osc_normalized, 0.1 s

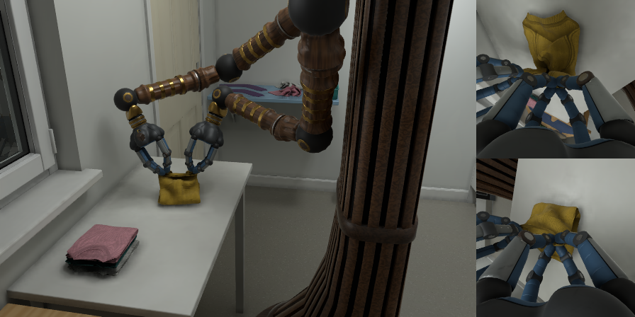R 603 -136 908, -47 11 -88, 78 -41 -47, 7, tips 0 -14 177, 13 -3 178, -2 12 178, -12 1 177. L 499 -165 908, 34 35 -88, -44 -76 -47, 4, tips 0 14 176, 9 2 173, 0 -11 174, -14 -2 175. Base. Camera 85 1178 1521, 17 -91 -38, -98 -18 -1

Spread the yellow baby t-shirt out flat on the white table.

[-0.001, 0.002, 0.001, 0.000, 0.000, 0.000, 1.00, 0.000, 0.000, 0.000, 0.000, 0.000, 0.000, 0.000, 0.000, 0.000, 0.000, 0.000, 0.000, -0.001, 0.002, 0.001, 0.000, 0.000, 0.000, 1.00, 0.000, 0.000, 0.000, 0.000, 0.000, 0.000, 0.000, 0.000, 0.000, 0.000, 0.000, 0.000, 0.000, 0.000, 0.000]
